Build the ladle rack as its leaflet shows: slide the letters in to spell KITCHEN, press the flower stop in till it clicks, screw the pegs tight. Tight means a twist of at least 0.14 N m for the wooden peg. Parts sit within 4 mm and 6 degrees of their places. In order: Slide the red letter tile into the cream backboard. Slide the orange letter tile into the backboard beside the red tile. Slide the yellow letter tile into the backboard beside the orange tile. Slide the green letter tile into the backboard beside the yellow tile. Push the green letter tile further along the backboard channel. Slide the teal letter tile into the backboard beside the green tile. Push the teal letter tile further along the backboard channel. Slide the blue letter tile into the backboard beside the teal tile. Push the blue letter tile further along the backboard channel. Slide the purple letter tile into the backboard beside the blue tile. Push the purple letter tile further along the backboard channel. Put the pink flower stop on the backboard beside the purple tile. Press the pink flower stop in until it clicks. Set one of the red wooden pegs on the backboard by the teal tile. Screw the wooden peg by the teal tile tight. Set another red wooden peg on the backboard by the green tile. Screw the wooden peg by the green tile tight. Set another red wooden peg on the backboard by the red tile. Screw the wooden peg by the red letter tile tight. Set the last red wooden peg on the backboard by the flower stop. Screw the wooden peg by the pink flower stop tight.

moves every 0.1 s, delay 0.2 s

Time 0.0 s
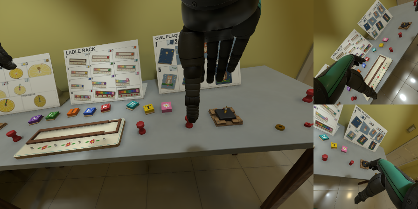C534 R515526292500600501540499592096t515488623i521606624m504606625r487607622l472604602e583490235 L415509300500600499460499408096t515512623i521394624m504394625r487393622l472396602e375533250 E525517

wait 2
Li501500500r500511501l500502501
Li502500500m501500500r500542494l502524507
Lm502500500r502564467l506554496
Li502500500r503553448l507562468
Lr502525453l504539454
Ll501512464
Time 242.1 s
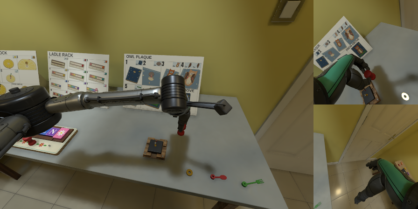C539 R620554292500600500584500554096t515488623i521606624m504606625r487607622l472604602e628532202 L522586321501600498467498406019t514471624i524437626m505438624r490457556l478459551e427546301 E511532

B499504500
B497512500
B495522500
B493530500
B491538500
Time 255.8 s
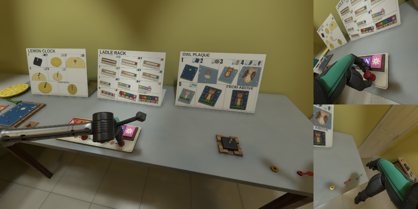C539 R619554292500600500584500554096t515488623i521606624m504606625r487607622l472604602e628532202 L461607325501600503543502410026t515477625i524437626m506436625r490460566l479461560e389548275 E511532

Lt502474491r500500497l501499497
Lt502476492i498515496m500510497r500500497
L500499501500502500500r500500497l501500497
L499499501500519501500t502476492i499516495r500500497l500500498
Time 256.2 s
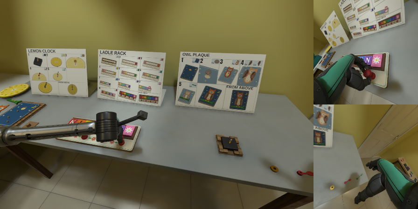C539 R620554292500600500584500554096t515488623i521606624m504606625r487607622l472604602e628532202 L461608325500600503544503410019t516469623i523434625m506436623r490460562l479461556e390549276 E511532

L499500500500541502500t502475491m499510496r500500497l500500498
L499500499499554502500i498515495l500500498
L499501499499557502500r500499497l500499498
L500501499500553501500
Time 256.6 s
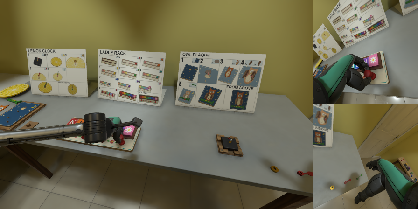C539 R620554292500600500584500554096t515488623i521606624m504606625r487607622l472604602e628532202 L461608325500600502499502400018t515469623i524435625m505438623r490460559l479461553e383544266 E511532

L500501498500547501500
L500501498500542501500
L500501498500541501500t503476491r499499499l500499499
L500501498499540501500
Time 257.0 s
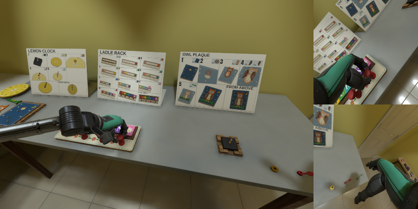C539 R620554292500600500584500554096t515488623i521606624m504606625r487607622l472604602e628532202 L461608324499600503436502423018t515469623i524435625m505438623r491459557l479460552e378539257 E511532

L501501499499540501500
L501501499499542501500m501509497r500498499e508503518
L502501498499546501500
L502501498499551501500
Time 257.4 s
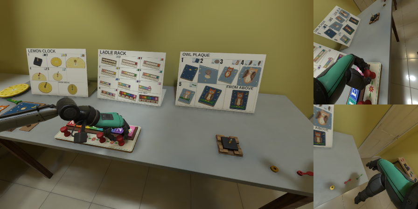C539 R620554292500600500584500554096t515488623i521606624m504606625r487607622l472604602e628532202 L461608325500600503405501470018t515469623i524435625m505438623r490458556l478459551e380540261 E511532

L503501497499555502500
L503501497499558502500e529509542
L503501497499560502500
L502501498499548502500t501485495i499508497m500504498
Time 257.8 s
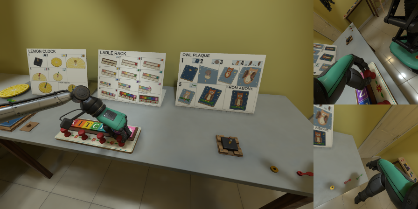C539 R620554292500600500584500554096t515488623i521606624m504606625r487607622l472604602e628532202 L462608324501600503410499544018t516470624i524436625m506438624r490457556l478459551e388544274 E511532

Lt500498500i500501500m500501500
L500501499500495501500t499500500i500499500m500498500
L499501499500467500500t499501499i500498500m500497500
L498501500500449499500t499500499i500497500m500497500
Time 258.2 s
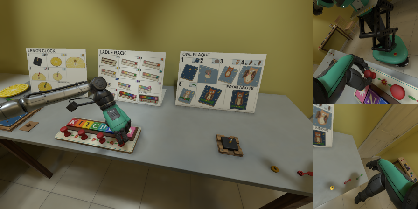C539 R620554292500600500584500554096t515488623i521606624m504606625r487607622l472604602e628532202 L462607324501600503432498574021t516473624i524435625m506438624r490457556l478459551e394545281 E511532

L498500500500442498500t501501499i500497500m500497500
L498499501501443498500t501508500i500492500m500491501r500501502l500501502
L499499500501447498500t500508501r500502506l500502505
L499499500500450498500t499506501m500493501r500501504l500501504
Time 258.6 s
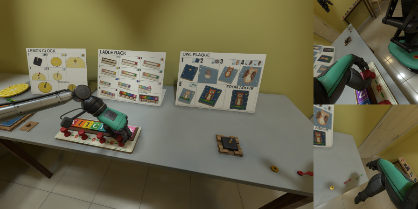C539 R620554292500600500584500554096t515488623i521606624m504606625r487607622l472604602e628532202 L462608324499600503400499508028t516475623i524431625m506433624r490457556l478459551e383542267 E511532

L499499500500454498500r500502506
L500499500501458498500i500500501r500501505l501501503
L500500500501459498500
L500500500501459498500m500499501l501501503
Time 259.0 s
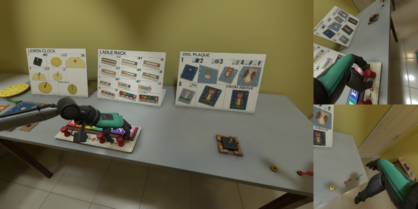C539 R620554292500600500584500554096t515488623i521606624m504606625r487607622l472604602e628532202 L461608324499600502416501445040t515481624i524426625m506427625r490460563l478460556e378539258 E511532

L500499501501459498500r500500501
L501499501501456498500t500496500i500503500m500503501l500500502e505504513
L501499501501449498500t501493499i500504499m500503499l500500501
L501498501501444498500t500499500i500502500m500502500
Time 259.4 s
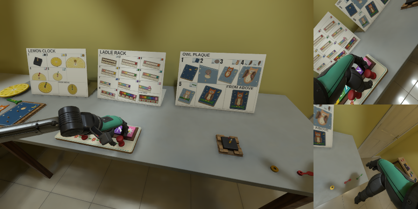C539 R620554292500600500584500554096t515488623i521606624m504606625r487607622l472604602e628532202 L461608324501600502461502408039t515481624i524426626m506426626r490460566l479461559e379540259 E511532

L500499501501442499500t500496500i500506500m500505500
L500499501500450499500t500502500i500510500m500510500e531516542
L501499500500471500500t501492499i499503499m500503499
L500499500t502482496i499505498m500504497r500500497l500499498
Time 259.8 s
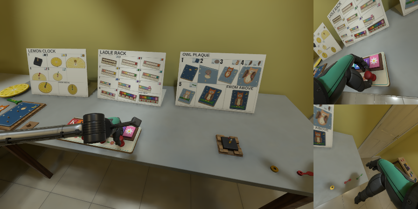C539 R620554292500600500584500554096t515488623i521606624m504606625r487607622l472604602e628532202 L461608325502600503535502406030t515478624i524433626m506432626r490460566l479461559e388547274 E511532

L499500500500498501500t503471491i498507496m500506495l501500497
Lt503473491m500508496r500500497l501499497
Lt502476491i498514496m500510497r500500497l501499497
Lt502477492r500500497
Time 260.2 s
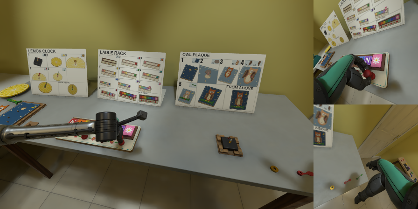C539 R620554292500600500584500554096t515488623i521606624m504606625r487607622l472604602e628532202 L461608325501600503544503410019t515469623i523434624m506436623r490460563l479461557e390547276 E511532

L500500500500513501500i498515496m500511497l500500498
L500500500499535502500t502483495i499511497m500507498r500500497l500500498
L499500499499551502500t502484495i499510497m500506498l500500498
L499500499500556502500t502481494i499511497m500507498r500499497l500499498
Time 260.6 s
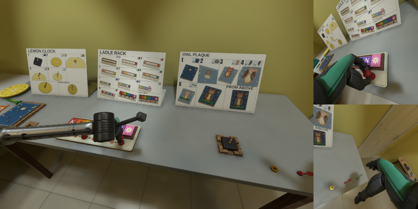C539 R620554292500600500584500554096t515488623i521606624m504606625r487607622l472604602e628532202 L461608325500600503524503403019t515470623i523435625m506437624r490460560l479460554e386545272 E511532

L500501498500554502500t502476492i498513496m499509497l500499498
L500501498500549501500t501475491i498514495m499510496
L501501498499544500500i498515495r499499499l500499499
L501501498499541500500
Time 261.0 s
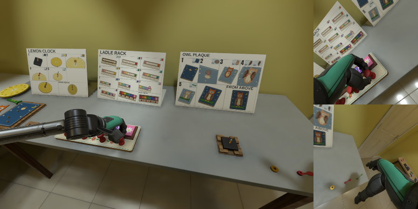C539 R620554292500600500584500554096t515488623i521606624m504606625r487607622l472604602e628532202 L461608325499600503451502413019t516469623i523435625m505436624r490459557l479459552e379540258 E511532

L501501499500540501500
L501501499500539501500t503476491r500499499
L501501499499541501500
L502501498499545501500
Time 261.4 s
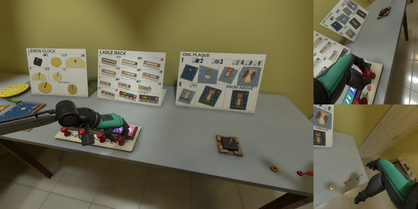C539 R620554292500600500584500554096t515488623i521606624m504606625r487607622l472604602e628532202 L461608325499600504412501453018t515469624i524435625m505437624r490458556l478458551e379539258 E511532

L502501498499549501500e515506529
L502501497499554502500
L503501497499558502500
L503501497499559502500
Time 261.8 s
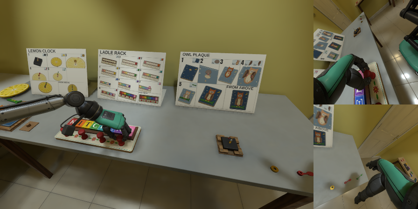C539 R620554292500600500584500554096t515488623i521606624m504606625r487607622l472604602e628532202 L461608324500600504402499518018t515470624i523436625m505437624r490458556l478458551e384542269 E511532

L503500497499554502500t501482494i499509497m500506497e532506537
L502500498499532502500t500494499i500503500m500501500
L501500498499505501500t499500500i500499500m500499500
L499501499500474500500t499501500i500498500m500498500
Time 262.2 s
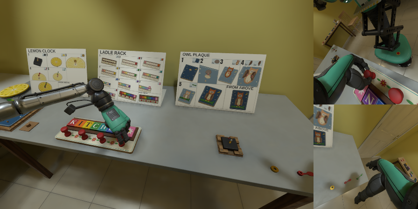C539 R620554292500600500584500554096t515488623i521606624m504606625r487607622l472604602e628532202 L462608324501600503436499577019t516471624i524436625m505438623r490458556l478458551e395545282 E511532

L498501500500453499500t500501499i500497500m500497500
L498500501500443499500t501501499i500497500m500497500
L498499501500443498500t501506500i500494500m500493501r500501502l500501501
L499499501501446498500t500508500i500492500m501490501r500501504l501502503
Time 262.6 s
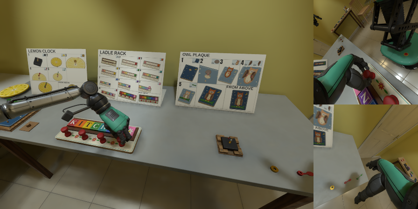C539 R620554292500600500584500554096t515488623i521606624m504606625r487607622l472604602e628532202 L462608324500600503406499533025t515473624i524433625m505434624r490458556l478458551e387543272 E511532

L498499501501449498500m501493501l501502506
L499499500501453498500t499503501i500497501r500501506l500500504
L499499500501456498500l500501503
L500499500501459498500i500501500r500501505l500500502
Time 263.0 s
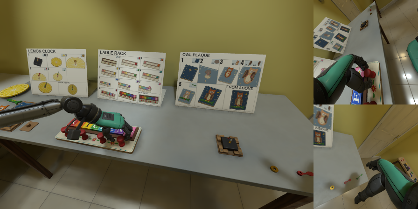C539 R620554292500600500584500554096t515488623i521606624m504606625r487607622l472604602e628532202 L461608324499600503407500462040t515481624i524425625m506426625r490459561l479460556e379540260 E511532

L501499500501460498500r500500502
L501499501501459498500r500500502l500500502
L500499501501457498500t500497499i500503500m500502500
L500499502501451498500t500495499i500501500m500501500e510507522
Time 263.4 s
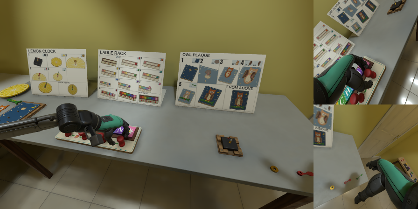C539 R620554292500600500584500554096t515488623i521606624m504606625r487607622l472604602e628532202 L461608324500600502443502418040t515481625i524426625m506426625r490460565l478460558e378539257 E511532

L500499501501445498500t501488498i499504500m500504500r500500498l501500499
L501498502501442498500t500496500i500503500r500500501l501500501
L501499501500445499500t500500501i500509500m500509500r500500501
L501500501500464500500t501500500i500503500m500503500r500500501
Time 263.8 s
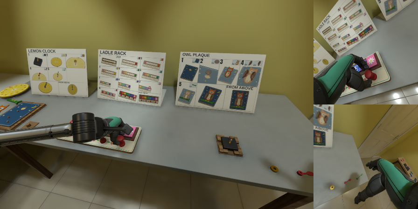C539 R620554292500600500584500554096t515488623i521606624m504606625r487607622l472604602e628532202 L461608325502600503513502401030t514474624i523430625m506429625r490460565l479461558e384544269 E511532

Lt502489498i499503499m500503499r500500498l500500499
Lt503477493i499506498m500505497r500500497l500500497
L499499500t504471490i499510497m500509496r500500497
Lt503477491i499510497r500500497l501500497
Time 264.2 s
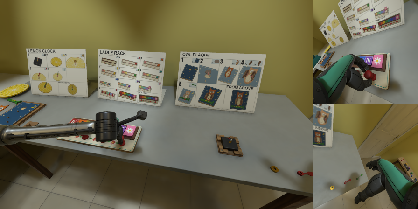C539 R620554292500600500584500554096t515488623i521606624m504606625r487607622l472604602e628532202 L461608325501600503543502410022t515471624i523434625m506435624r490460565l479461558e390548276 E511532

Lt503477492i498517495m500508498r500500497
Li497518494r500500497l501499498
L500500500500504500500i497519494r500500497l500500498
L500500500500523501500t503484495i498515496m500504499l500500498
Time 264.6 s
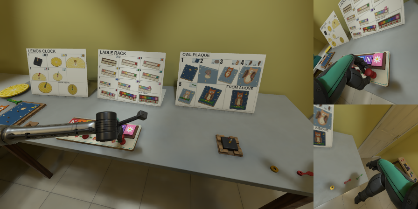C539 R620554292500600500584500554096t515488623i521606624m504606625r487607622l472604602e628532202 L461608325500600503543503410016t514467623i524433625m506439623r490460561l479460555e390548276 E511532

L500501500500544502500t503485495i498514496m500503499r500499497l500500498
L500501499500555502500t503483495i498515496m500504499l500499498
L501501498499557502500t503479493i498517495m499506498
L501501498499552502500t503477491i498519494m499507497r499499498l500499499
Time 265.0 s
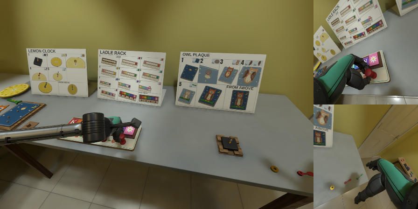C539 R620554292500600500584500554096t515488623i521606624m504606625r487607622l472604602e628532202 L461608325500600503495503400016t515467623i524433625m506440623r490459558l479460553e382543265 E511532

L501501498500546501500l500499499
L501501498500542500500t504476491i497522493m500507497r500499499
L500501499499540501500r500498499l500499499
L500501499499539501500
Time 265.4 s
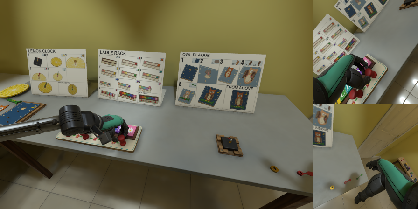C539 R620554292500600500584500554096t515488623i521606624m504606625r487607622l472604602e628532202 L462608325500600503433502426014t514466623i525433626m505442622r490458556l478459551e378539257 E511532

L501502499499540501500t505477491i496520494m500504499
L501502499500544501500t505480493i496518495m500502500e509502520
L502502498499548501500t505482494i496517495m501500501
L502502497499552502500t505484494i496517495m501499500
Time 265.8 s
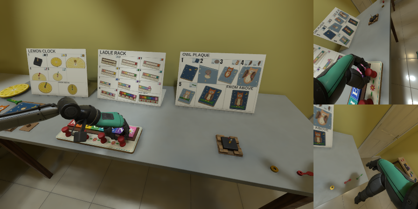C539 R620554292500600500584500554096t515488623i521606624m504606625r487607622l472604602e628532202 L462607325500600503404501473012t514465623i526432626m505444622r490457556l478458551e380540262 E511532

L502502497499556502500t504486495i496516495m501499500
L502502497499559502500t504488496i497515496m500497501
L501502497499559503500t503489497i497514497
L500502498499544503500t501495499i499507499m500499501e527505529
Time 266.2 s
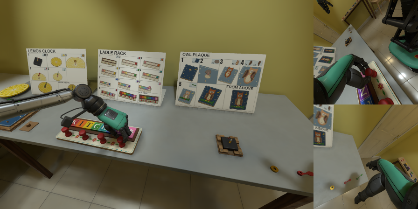C539 R620554292500600500584500554096t515488623i521606624m504606625r487607622l472604602e628532202 L462607325501600504412499548013t516466624i524431626m506444622r490457556l478458551e389543276 E511532

L499502499499519502500t500499500i501500500m500501500
L498502500500489500500t500500499i501499500m500501499
L497503500500463499500t499501499i500499499m500499499
L496502499500447499500t500502500i500498500m500498500
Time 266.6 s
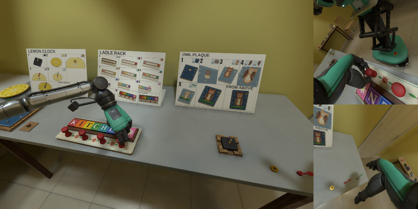C539 R619554292500600500584500554096t515488623i521606624m504606625r487607622l472604602e628532202 L463608325501600503431498572016t516467624i525430626m506443623r490457556l478458551e394545282 E511532

L496500499500442499500t500503500i500497500m500497500
L498499500500443498500t500511501i500492500m501487502r500501502l500501501
L499499500500447497500t500511500i499494499m501483502r500502506l501502505
L499500499500451497500i499498499m501488502r500502504l500502504
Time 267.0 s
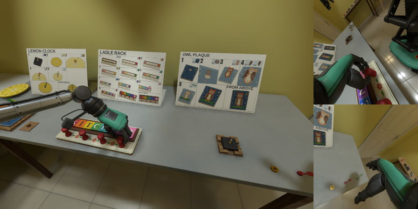C539 R620554292500600500584500554096t515488623i521606624m504606625r487607622l472604602e628532202 L462608325499600503400499504024t515471624i525426626m506438623r490457556l478458551e383542267 E511532

L499500499500455498500t500504500i499503499m500495501r500501507l501502506
L500500499500458498500i500503500r500501505
L500499500501459498500i500502500r500501505l501501504
L500499500501459498500r500500502
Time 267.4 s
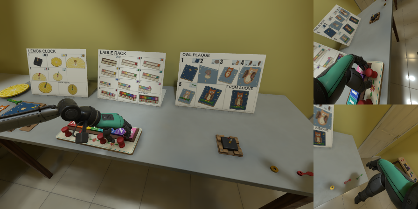C539 R620554292500600500584500554096t515488623i521606624m504606625r487607622l472604602e628532202 L462608325500600502418501443040t515480624i524425625m506425625r490459564l479461557e379539258 E511532

L500499500501459498500r500500501
L500500500501455498500i500501500m500501500e508505516
L500500501501448498500t501493499i499504499m500503499
L500499501501443498500t500498500i500502500m500502500
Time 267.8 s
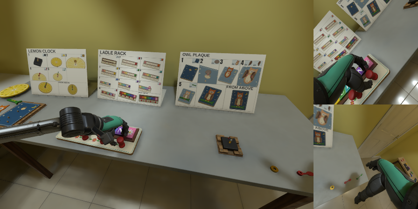C539 R620554292500600500584500554096t515488623i521606624m504606625r487607622l472604602e628532202 L461608324501600502464502407040t515480624i524426625m506426625r490460566l479461559e379540259 E511532

L501500500500441498500t500501500i500506500m500506500
L501499500500453499500t501502501i500510501m500510501
L501499500500475501500t501499500i500508500m500508500
Lt502487498i499501499m500501499r500500499l500499499
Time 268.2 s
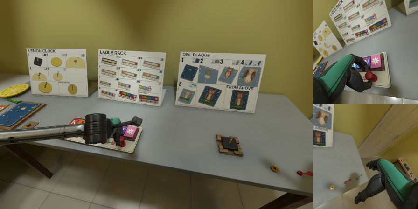C539 R620554292500600500584500554096t515488623i521606624m504606625r487607622l472604602e628532202 L461608325502600503537502407034t514481624i524432625m506432625r490460566l479461559e388547274 E511532

Lt503476495i499503498m500502497r500500497l500500498
L499500500t503468491i499506497m499506496l501500497
Lt502475492r500500497l501500497
Lt502478492i498515495m500509497r500500497
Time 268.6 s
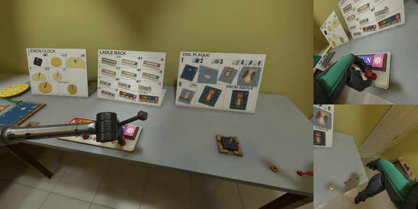C539 R620554292500600500584500554096t515488623i521606624m504606625r487607622l472604602e628532202 L461608325500600503543503410019t515469623i523434625m506437623r490460564l479461557e390548277 E511532

Lt503480493i498519494r500500497l501500498
L500500500500503500500i498520494m500506499r500500497l500500498
L500501500499521500500t504478492m500507498r500500497l500500498
L500501500499543501500t504477491i497520494l500500498
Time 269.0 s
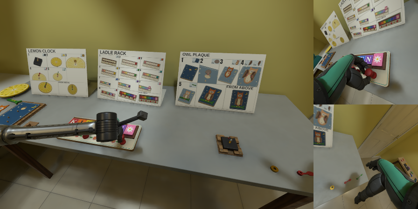C539 R620554292500600500584500554096t515488623i521606624m504606625r487607622l472604602e628532202 L461608325500600503542503409015t514468623i524434625m506441622r490460560l479461555e390547276 E511532

L500501499500555502500t505476491m500507498r500499498l500499498
L501501497500557502500
L501502497499552502500i496522493r500499498
L500502498500546502500
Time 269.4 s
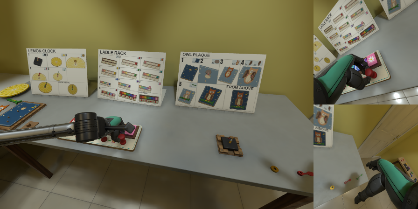C539 R620554292500600500584500554096t515488623i521606624m504606625r487607622l472604602e628532202 L462608325500600503477502403014t515467623i525434625m506443622r490459558l479460552e381541262 E511532

L500502498500542501500t504478492i496519494m500505498r499499499l500499499
L500502498499541501500t504479493i495517495m500503499
L500502499499540501500t505482494i496516495m500501499r499498499
L500502499499540501500t504484495i497516495l500499500
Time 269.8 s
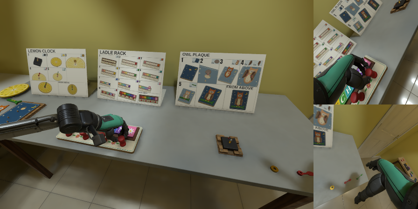C539 R620554292500600500584500554096t515488623i521606624m504606625r487607622l472604602e628532202 L462608325500600503425502434013t515467623i525433626m506445622r490458556l478459551e378539257 E511532

L500502498499543502500t503486495i498515495m500499500e508501519
L501502498499547502500t502487496i497515496
L501502498500552501500m500499501
L501502498499556501500t502485495i497520494
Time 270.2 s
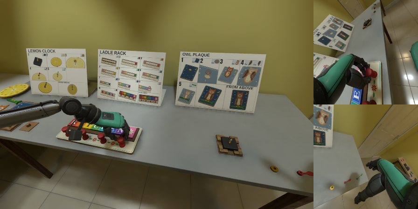C539 R620554292500600500584500554096t515488623i521606624m504606625r487607622l472604602e628532202 L462607325499600503401500488014t516467623i525432626m506444622r490457556l478458551e381540264 E511532

L501502498499559502500t503484495i497521493m500501500
L501502498499560503500
L500502498499546502500t502492498i498510498e528504531
Lt500499500i500499500m500499500
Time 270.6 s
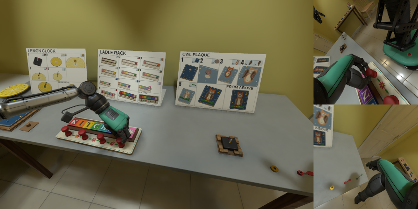C539 R619554292500600500584500554096t515488623i521606624m504606625r487607622l472604602e628532202 L462607324501600503423499563014t516468624i524433626m506445622r490457556l478458551e392544279 E511532

L498502500500492501500t500500499i500498500m500498500
L497502500500465500500t500501500i500498500m500497501
L497501500500448499500t500502500i500498500m500497501
L497500500500442498500t500503500i500498500m500497500
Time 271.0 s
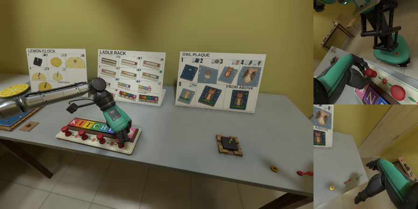C539 R619554292500600500584500554096t515488623i521606624m504606625r487607622l472604602e628532202 L462608324500600503421498562017t516469624i524430626m506443622r490457556l478458551e392543279 E511532

L498499500500443498500t500509500i500493499m500487501r500501504l501502502
L498499500501447498500t500510500i500495499m500486501l500501502
L499500500501450498500i500498500m500488502r500502507l501502506
L499499500501454497500i500501500r500500504l500500504
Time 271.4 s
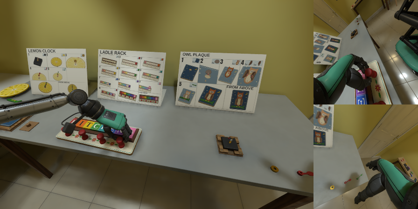C539 R620554292500600500584500554096t515488623i521606624m504606625r487607622l472604602e628532202 L462608324499600503401499488033t516476624i524425625m506432624r490458559l478460553e381541264 E511532

L500499500501458497500r500499503l500501502
L500500499500459498500t499501501m501499501r500500502l500500502
L501500499500459498500
L500499500501459498500
